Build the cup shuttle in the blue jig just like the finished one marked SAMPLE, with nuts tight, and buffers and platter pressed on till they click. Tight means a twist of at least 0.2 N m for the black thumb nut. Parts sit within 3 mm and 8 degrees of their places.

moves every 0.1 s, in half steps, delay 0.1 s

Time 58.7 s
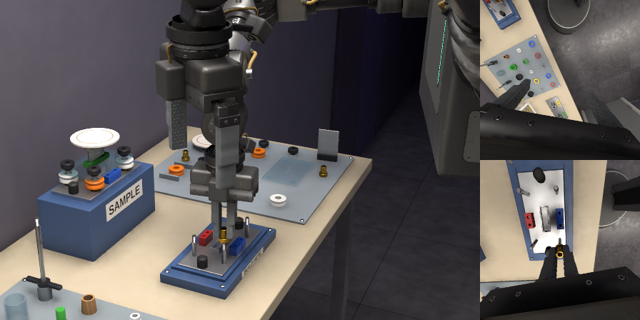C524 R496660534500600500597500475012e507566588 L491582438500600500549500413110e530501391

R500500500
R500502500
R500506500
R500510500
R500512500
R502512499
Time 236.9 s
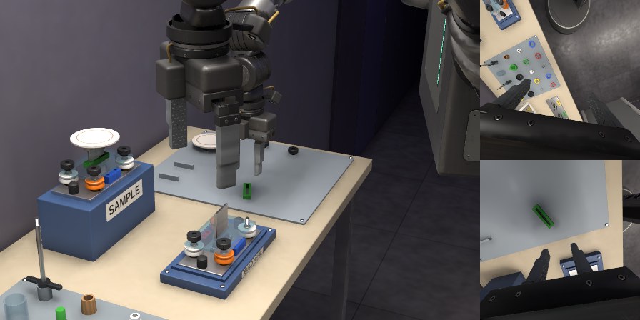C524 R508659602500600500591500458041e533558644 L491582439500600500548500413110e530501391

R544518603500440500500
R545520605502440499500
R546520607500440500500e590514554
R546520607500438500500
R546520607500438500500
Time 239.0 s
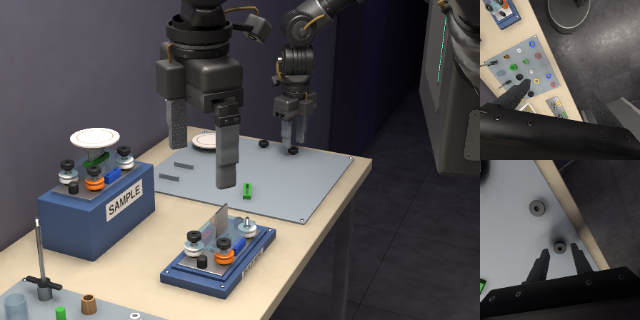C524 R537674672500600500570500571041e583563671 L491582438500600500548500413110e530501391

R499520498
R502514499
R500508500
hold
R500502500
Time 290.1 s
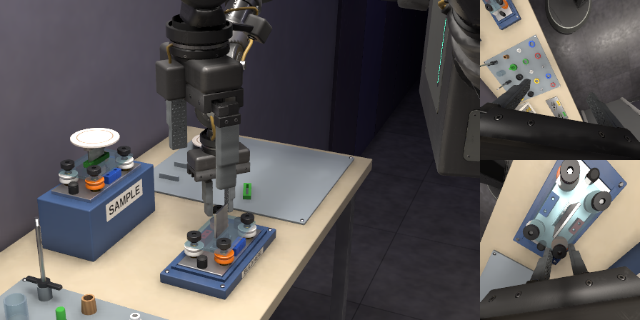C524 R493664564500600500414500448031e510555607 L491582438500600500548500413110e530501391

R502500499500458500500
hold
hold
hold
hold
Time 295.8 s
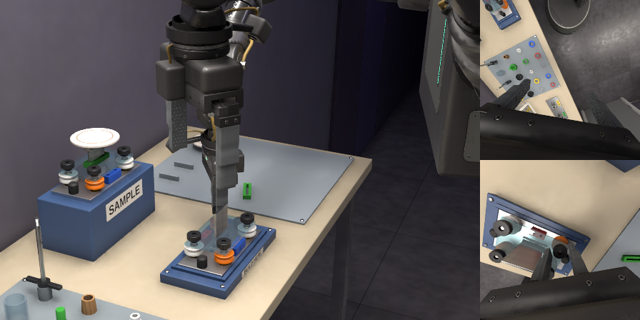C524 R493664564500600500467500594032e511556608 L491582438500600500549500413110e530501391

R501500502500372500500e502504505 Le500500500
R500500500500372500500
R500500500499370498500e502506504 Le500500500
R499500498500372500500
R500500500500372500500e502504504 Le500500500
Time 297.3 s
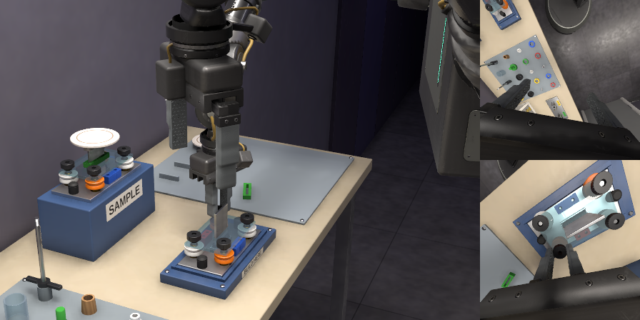C524 R493664564500600500427500432024e510554607 L491582438500600500548500413110e530501391

R500500500500620500500
R500500500500626500500
R500500500500628500500e506524513
R500500500500628500500
R500500500500630500500
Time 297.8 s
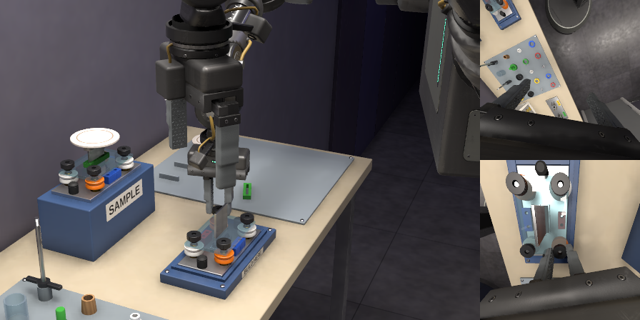C524 R493664564500600500408500540024e512562611 L491582438500600500548500413110e530501391

R500500500500630500500
R500500500500630500500
R503500501500628500500
R503500501500628500500e506518508
R502500499500628500500
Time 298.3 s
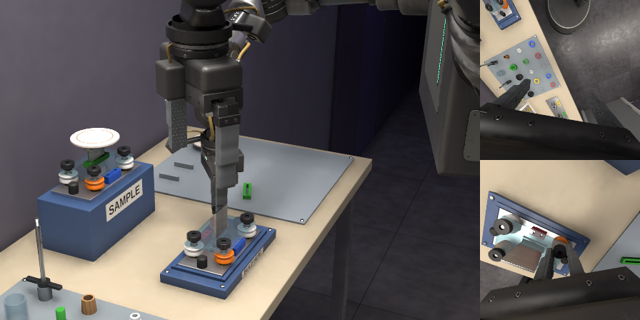C524 R493664564500600500485500599024e514568614 L491582438500600500549500413110e530501391

R502500499500628500500e500504500
R502500499499628498500
R502500499499630498500e500502500
R502500499500630500500e501498502
R502500499500628500500
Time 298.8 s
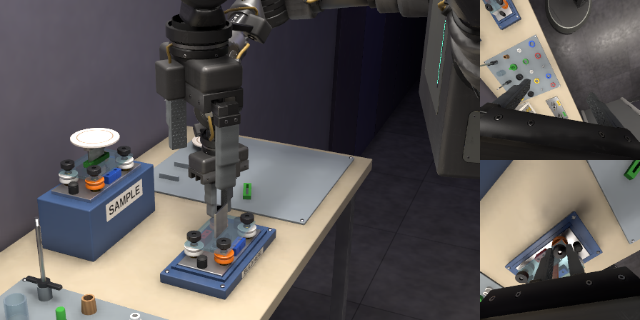C524 R493664564500600500588500547024e514570614 L491582438500600500549500413110e530501391

R502500499500630500500e500498500
R502500499500628500500
R502500499500628500500e500496500
R502500499500628500500e500498500
R500500500500616500500
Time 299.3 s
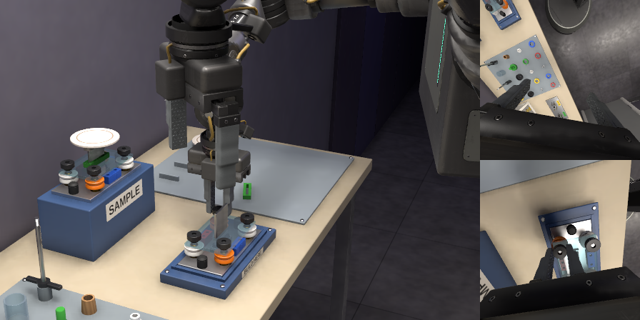C524 R493664564500600500581500441024e514570614 L491582438500600500548500413110e530501391

R500500500500598500500e499498498
R500500500500562500500e497488497
hold
hold
hold
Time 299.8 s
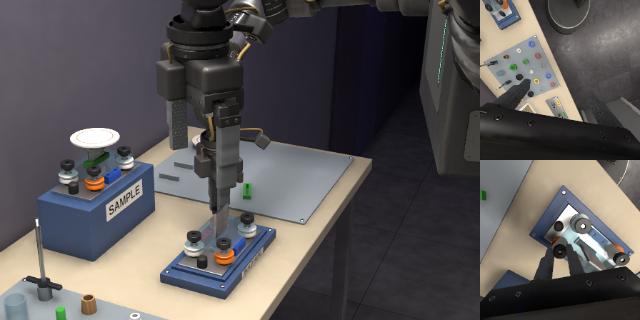C524 R493664564500600500546500411024e514569614 L491582438500600500549500413110e530501391

hold
R502500499500500500510
R500500500500500500507
hold
hold
R502500499500480500500
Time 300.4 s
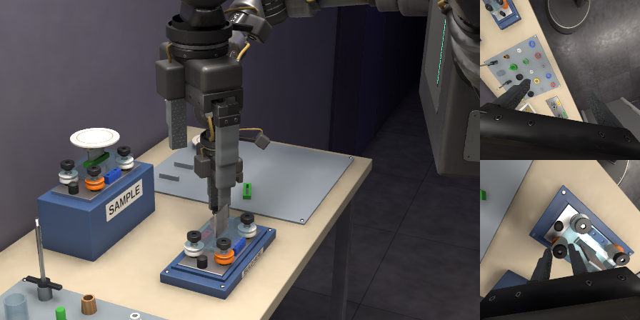C524 R493664564500600500546500411031e514569614 L491582438500600500548500413110e530501391

R502500499500444500500
R500500500500410500500
R501498502500388500500e495474494
R501498502500376500500
R500498500500372500500e492470488
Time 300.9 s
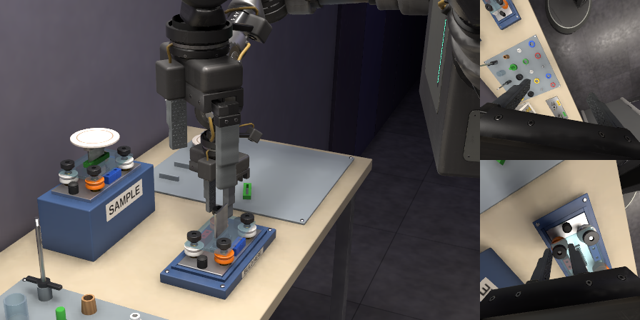C524 R493664563500600500585500447031e513567613 L491582438500600500548500413110e530501391

R500502500500372500500
R498498501500372500500e492470486
R501500502500372500500
R500498500498372501500e491470484
R500498500498372501500e495476489
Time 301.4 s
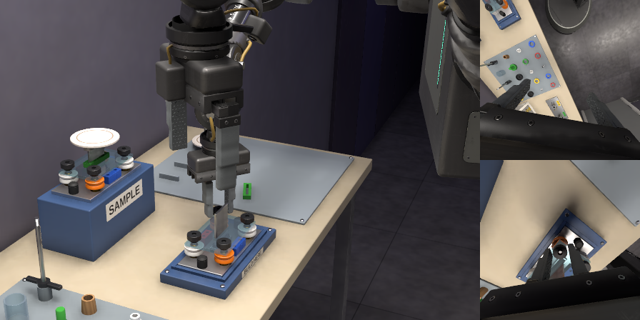C524 R493664564500600500578500563031e511558609 L491582438500600500549500413110e530501391

R500500500500372500500e498490495 Le498496501
R501502502500372500500e500502500 Le500500500
R500500500500372500500e501500502 Le500502500
R500498500498372501500e498498501
R500500500500370500500e500498500 Le500500500
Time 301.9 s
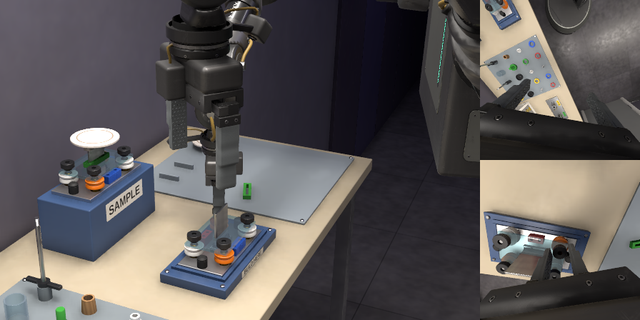C524 R493664564500600500489500599031e511557608 L491582438500600500548500413110e530501391

R500500500500370500500e502506504 Le500500500
R500500500500370500500
R500500500498372501500e501500502
R500498500498370501500e498498501
R500500500500370500500e502506505 Le500500500
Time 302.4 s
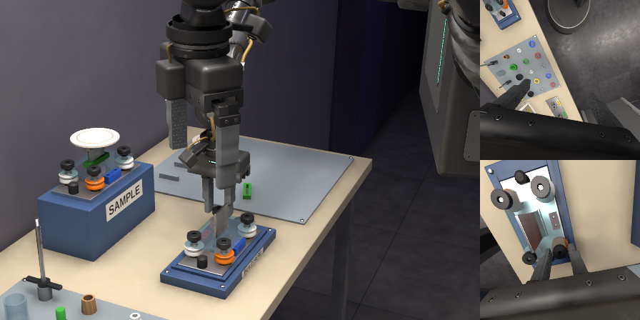C524 R493664564500600500406500533031e511556608 L491582438500600500549500413110e530501391

R500500500500370500500
R500500500500380500500
R500498500500390500500
R502498499500418500483
R502500499500458500500
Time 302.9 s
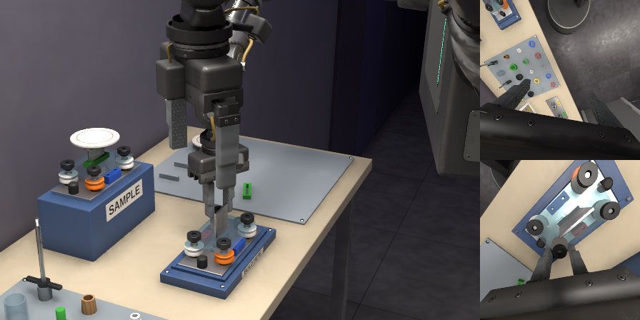C524 R493664564500600500425500433031e510554607 L491582438500600500549500413110e530501391

hold
hold
hold
hold
R500500500500520500500
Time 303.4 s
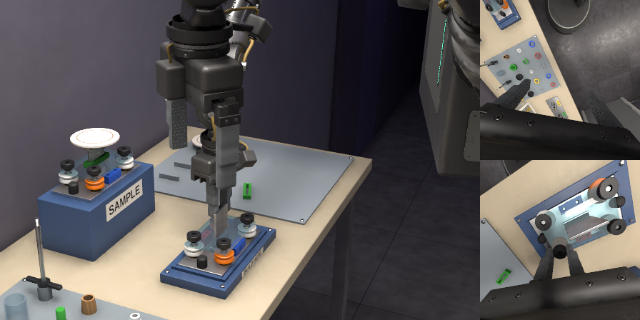C524 R493664563500600500439500421025e510553606 L491582438500600500548500413110e530501391

R498502501500556500500
R498502501500590500500
R499502503500614500500
R501502502500626500500
R501502502500630500500
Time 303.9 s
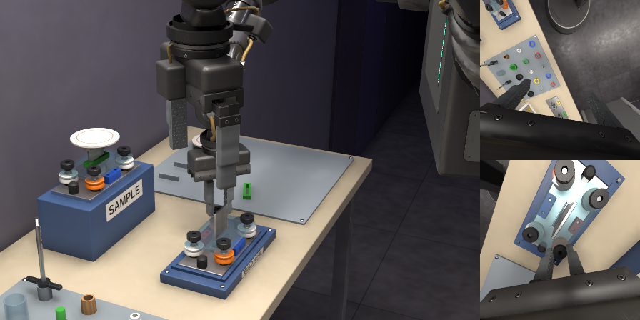C524 R493664563500600500403500474025e511557608 L491582438500600500549500413110e530501391

R501502502500630500500
R501502502500630500500
R501502502500628500500
R501502502500628500500e507524510
R503502501500628500500
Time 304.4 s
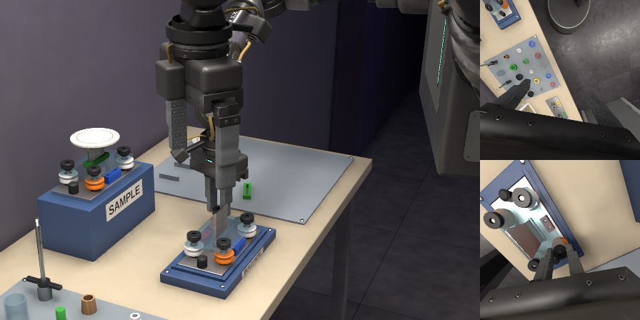C524 R493664563500600500443500582025e513566613 L491582438500600500549500413110e530501391

R503502501500630500500
R503502501500628500500
R503502501499630498500e503516503
R503502501499630498500e500502500
R503502501500628500500
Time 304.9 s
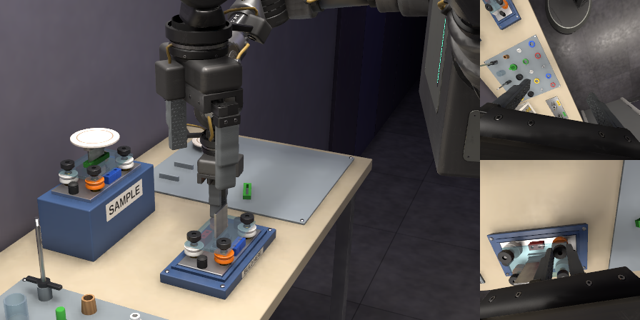C524 R493664564500600500540500592025e514570614 L491582438500600500549500413110e530501391

R502502499500628500500e499498498
R502502499499628498500
R502502499500630500500e499498498
R502502499500630500500e500500500
R502502499500630500500e500500500
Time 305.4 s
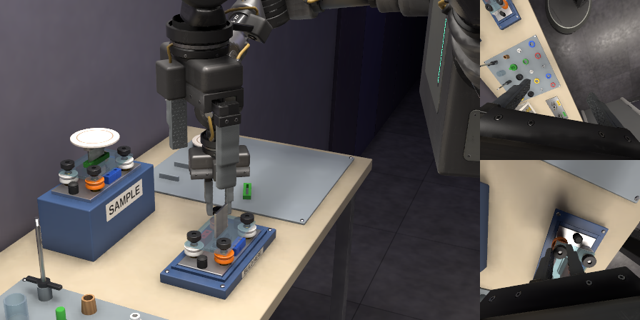C524 R493664564500600500600500504025e515571614 L491582438500600500548500413110e530501391

R502502499500630500500e500500500
R501502497500624500500
R501502497500610500500e500500500
R499502498500580500500e496488495
R499502498500540500500
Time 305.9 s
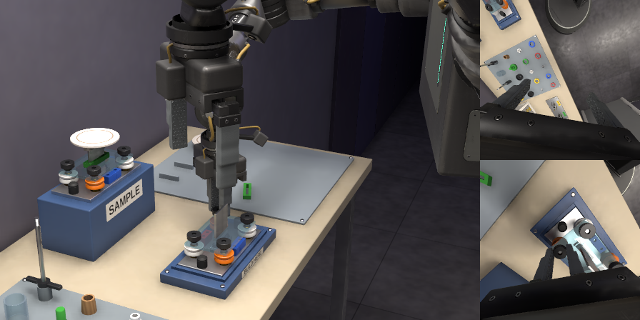C524 R493664564500600500555500416025e514571614 L491582439500600500548500413110e530501391

hold
hold
hold
R500500500500500500500
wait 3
R500500500500500500510
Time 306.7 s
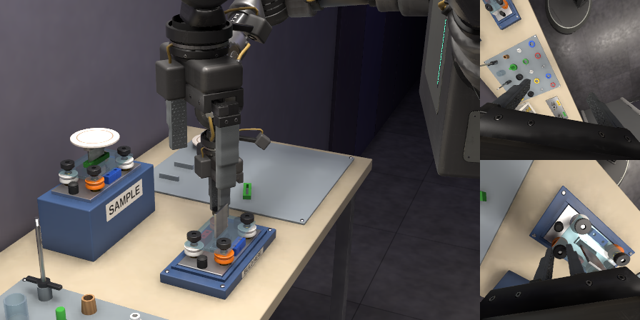C524 R493664564500600500545500411025e514569614 L491582438500600500549500413110e530501391

R500500500500500500507
hold
hold
R500500500500484500500
R500500500500450500500
R500500500500416500500
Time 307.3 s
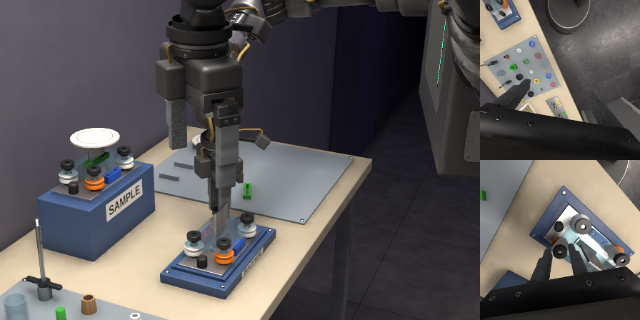C524 R493665564500600500552500414032e514569614 L491582438500600500549500413110e530501391

R500500500500390500500e495478494
R500500500500378500500
R500500500500372500500e494472492
R502500499500370500500
R500498500498370501500e493470490
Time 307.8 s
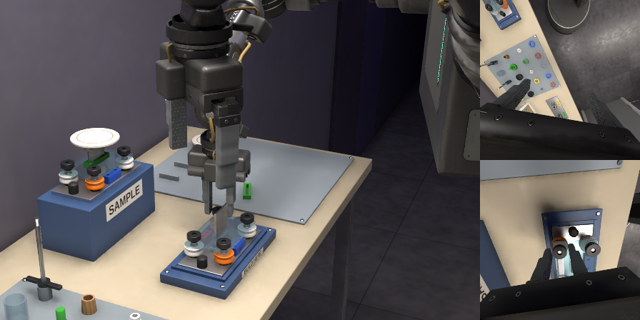C524 R493665564500600500599500485032e513564612 L491582438500600500548500413110e530501391

R500498500500372500500
R500498500500372500500e492468482
R500500500500372500500
R500500500500372500500e498490496 Le502500499
R500500500500370500500
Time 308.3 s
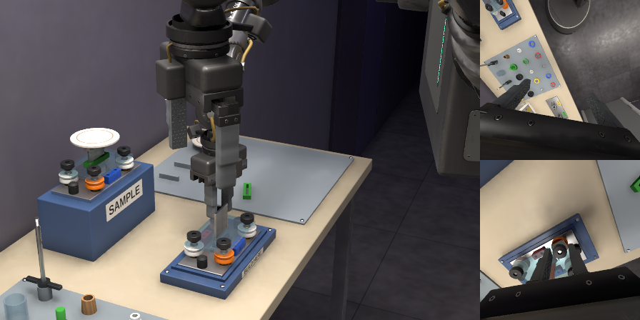C524 R493665564500600500547500588032e511557608 L491582438500600500548500413110e530501391

R501500502500372500500e502502504 Le502500499
R500498500498372501500
R500500500498372501500e500504504
R500500500500370500500e502506504 Le500500500
R500500500500370500500e501506502
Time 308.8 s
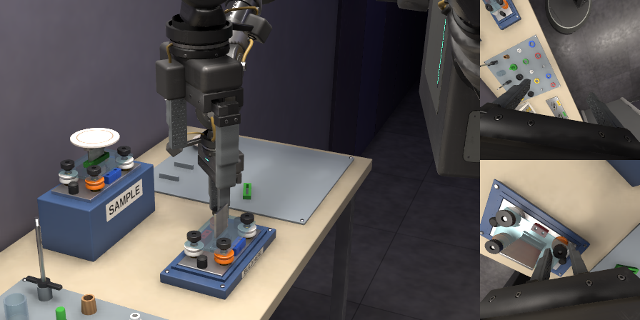C524 R493664563500600500451500587032e511556608 L491582438500600500548500413110e530501391

R500500500500370500500e501502502 Le498500501
R500500500500372500500e500498500 Le500500500
R500500500500370500500e501502502 Le500500500
R500500500500372500500
R500500500500376500500
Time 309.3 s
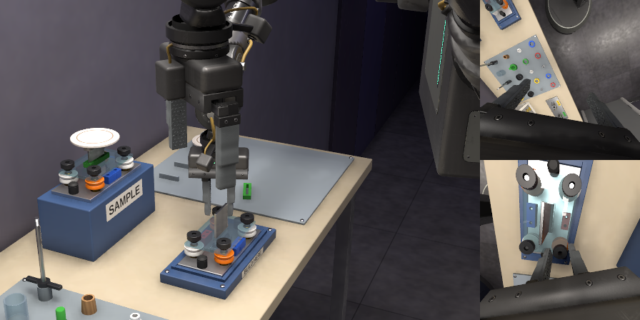C524 R493664563500600500400500493032e511557608 L491582438500600500549500413110e530501391

R500498500500388500500
R500498500500410500483
R500500500500450500500
hold
hold
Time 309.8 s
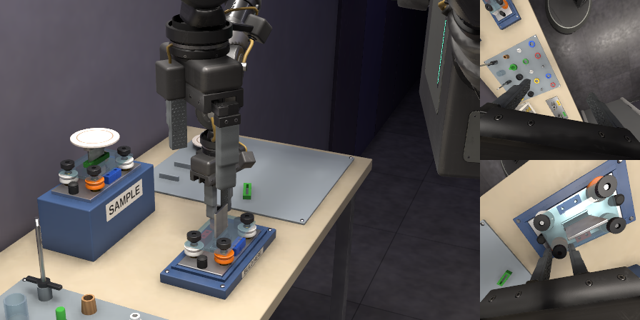C524 R493664564500600500439500421025e510553605 L491582438500600500548500413110e530501391

R500500500
hold
R500500500498514501500
R500500500498546501500
R500500500500578500500
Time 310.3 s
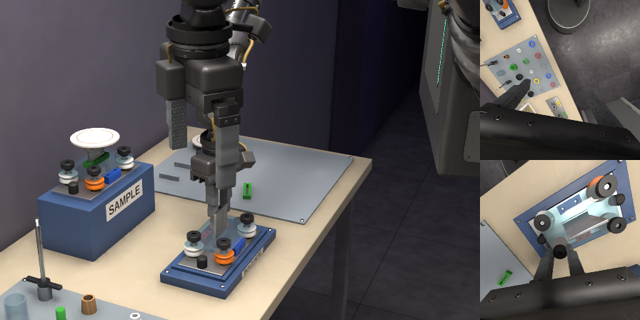C524 R493664563500600500429500429025e510554606 L491582438500600500548500413110e530501391

R500500500500602500500
R501500502500614500500
R501500502500618500500
R501500502500620500500
R501500502500620500500
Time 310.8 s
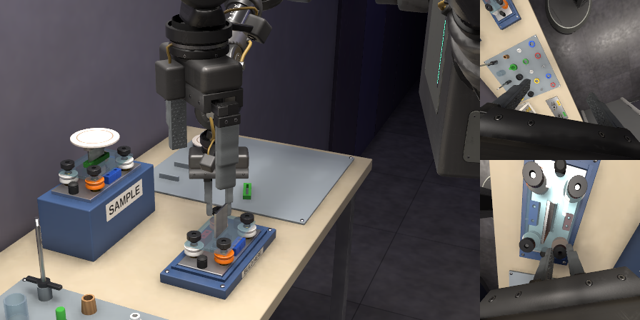C524 R493665563500600500400500507025e511559610 L491582438500600500549500413110e530501391

R501500502500618500500
R501500502500620500500
R503500501500620500500
R503500501500620500500
R503500501500618500500e505518506
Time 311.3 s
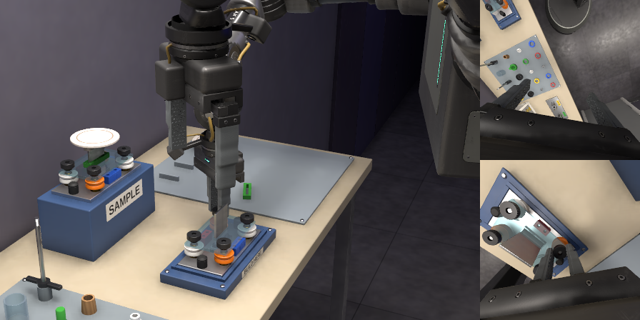C524 R493665564500600500456500590025e513566613 L491582438500600500549500413110e530501391

R503500501500620500500
R503500501500620500500
R503500501500618500500e500504500
R502500499500620500500
R502500499499618498500e499498498
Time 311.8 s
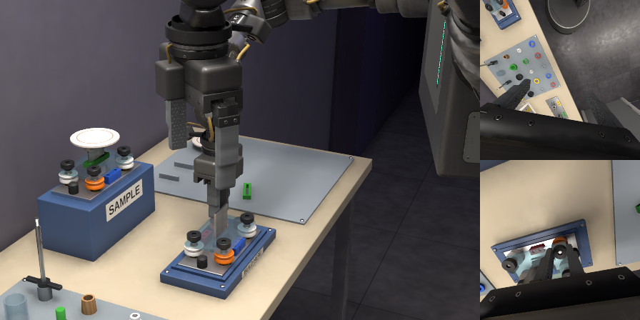C524 R493665564500600500555500584025e514571615 L491582438500600500549500413110e530501391

R502500499499620498500e499498498
R502500499500620500500
R502500499500618500500e499500498
R502500499500620500500e499498498
R502500499500614500500e499498498
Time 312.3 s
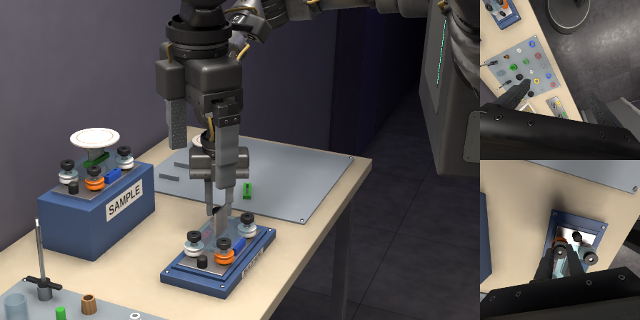C524 R493665564500600500600500495025e515571615 L491582438500600500548500413110e530501391

R502500499500604500500e499498498
R502500499500594500500
R500500500500582500500
R499500498500574500500e500502500
R499500498500572500500e497488497
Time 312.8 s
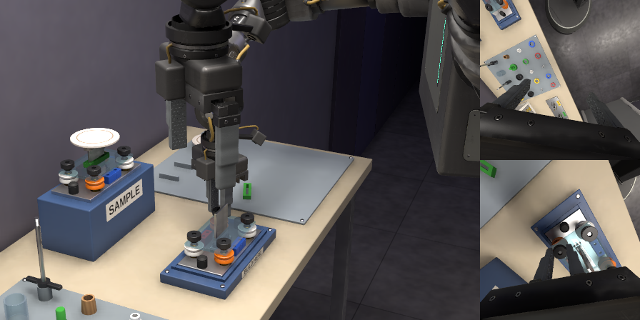C524 R493665564500600500564500423025e515572615 L491582438500600500548500413110e530501391

R500500500500562500500
R500500500500536500500
hold
hold
R500500500500504500510
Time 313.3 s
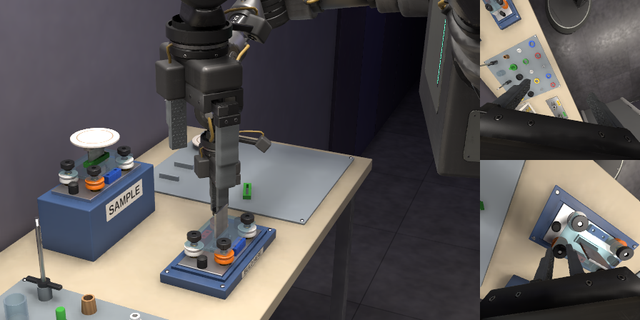C524 R493665563500600500535500406024e514571614 L491582438500600500549500413110e530501391

R500500500500502500508
R500500500500502500500
hold
hold
R503488501
R502474504
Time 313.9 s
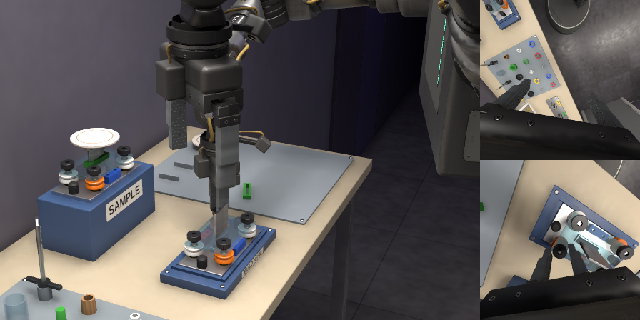C524 R493665563500600500534500406032e514571614 L491582438500600500548500413110e530501391

R508468527500490500500
R516474561500474500500e524470559
R525490585500456500500e536474576
R527504593500442500500e540480574
R527514593499434498500
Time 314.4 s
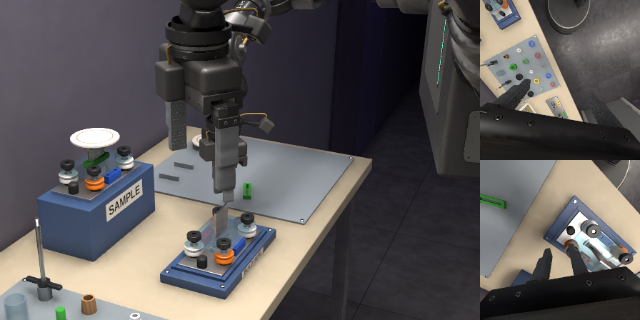C524 R496659573500600500549500413032e518565624 L491583438500600501549500413110e530501391

R525514590499432498500
R524516588500432500500
R525518590500430500500
R525518590500430500500
R528520591500432500500e552492553
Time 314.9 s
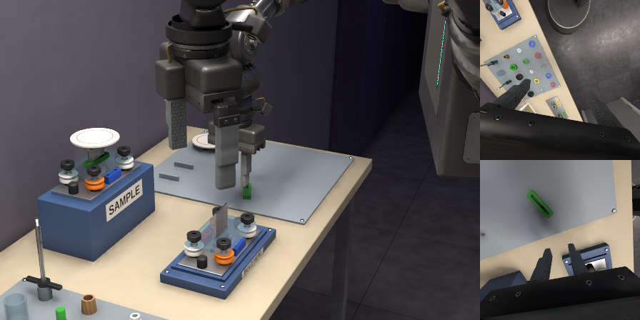C524 R503664598500600500592500460032e533564644 L491582438500600501549500413110e531501391

R524530583501444502500e545500541
R520538574501458502500
R513540549500474500500
R506534524
R502520504
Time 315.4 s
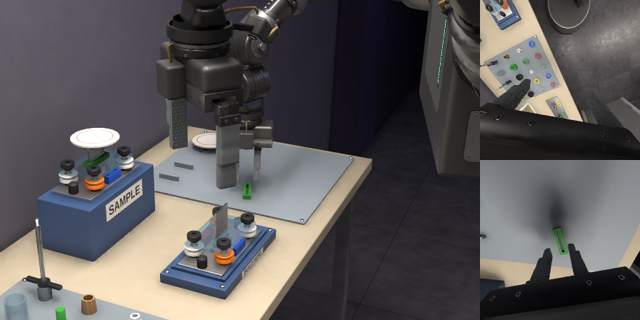C524 R507672616500600500600500497032e541566651 L491582439500600500548500413110e530501391

R502508499
hold
R500500500
hold
R500504500
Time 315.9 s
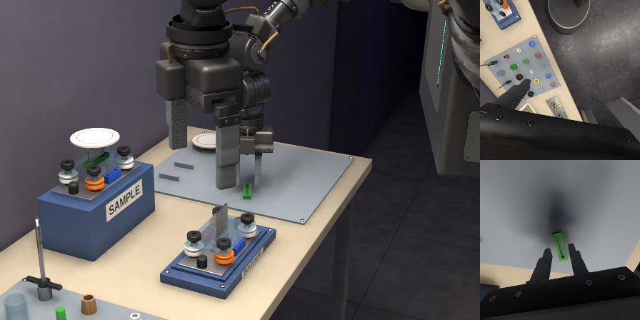C524 R507674616500600500600500497032e541567651 L491582438500600500549500413110e530501391

R499510498
R501518497
R501520497
R502520499
R500516500
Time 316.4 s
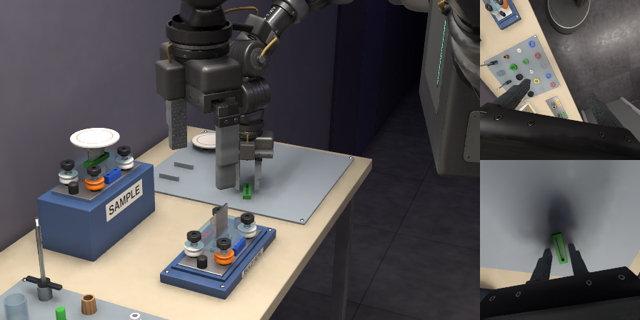C524 R508677616500600500600500497032e541569650 L491582438500600500548500413110e530501391

hold
R500504500
R500500500500500500476
R500500500
R500500500
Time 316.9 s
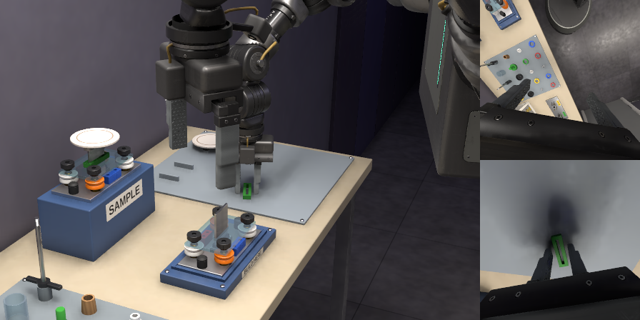C524 R507679616500600500600500497023e540570650 L491582438500600500548500413110e530501391

hold
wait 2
R500488496
R498474486
R491460460500504500500
R485454432500510500500e463478471
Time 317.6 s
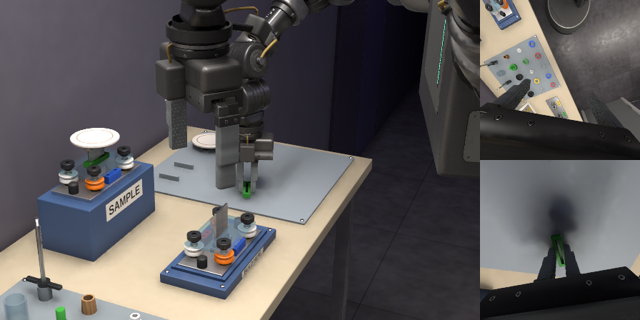C524 R507676614500600500600500496016e539568649 L491582439500600500548500413110e530501391

R483452413500514500500e450476457
R482452405500516500500
R480454402500518500500
R480454402500520500500
R480454402499520498500
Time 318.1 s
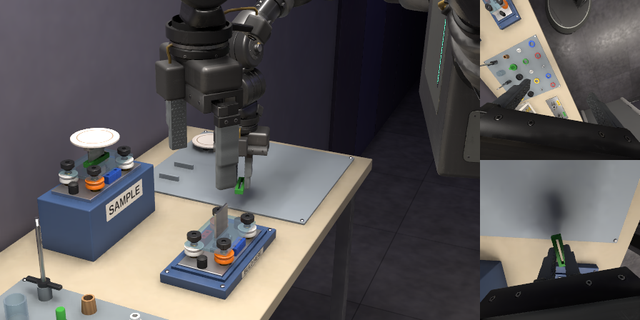C524 R503665594499600500599500485016e529564640 L491582438500600500549500413110e530501391

R481456403499518498500e448478429
R481456403500518500500e451476425
R480454402500518500500e454472422
R482456401500520500500e456472417
R480460402500518500500e459458409
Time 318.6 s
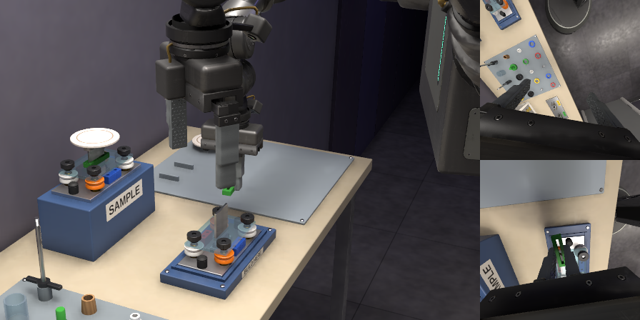C524 R498653567500600500594500467016e514557617 L491583438500600500548500413110e530501391

R483474409500514500500e466466410
R484490421500508500500
R491510451
R495520480
R499520498
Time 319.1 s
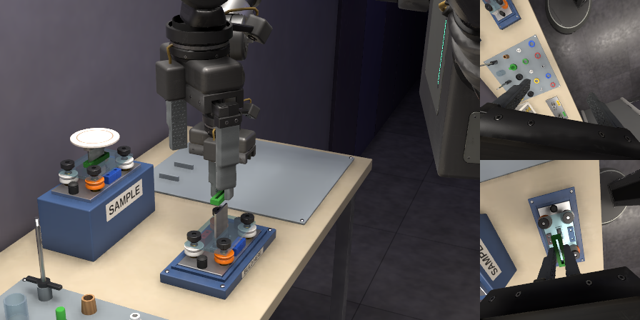C524 R495650548500600501591500459016e509555601 L491582438500600501549500413110e530501391

R501514502
R501508502
R500504500
hold
hold
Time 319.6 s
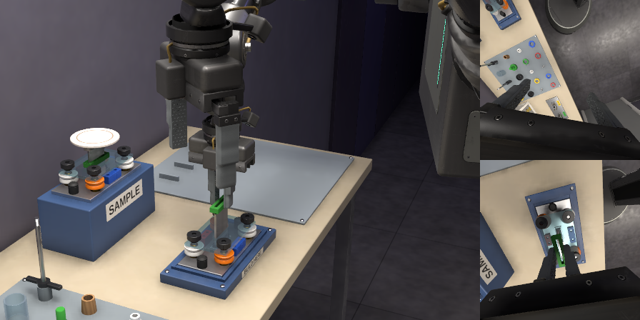C524 R495652549500600500591500459016e509556601 L491582438500600500548500413110e530501391

hold
R501500502
hold
hold
hold
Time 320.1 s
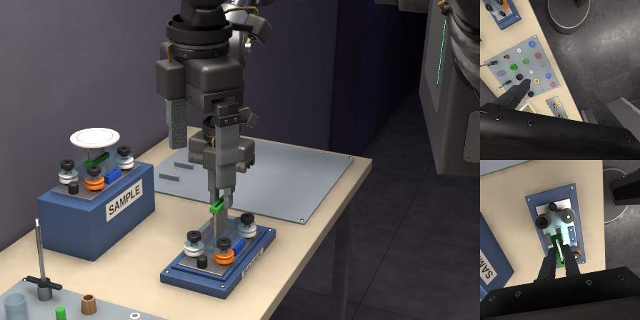C524 R495652549500600500591500459016e509556601 L491582438500600500548500413110e530501391

R500502500
R500504500
R500506500
R500508500
R500510500
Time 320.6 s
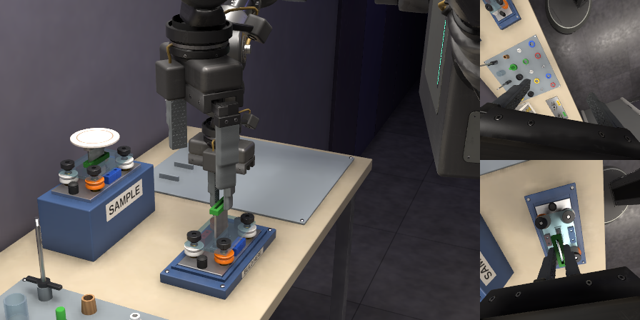C524 R495653549500600500591500459016e509557601 L491582438500600500549500413110e530501391

R500512500
R500512500
R500512500
R500512500
R502512499
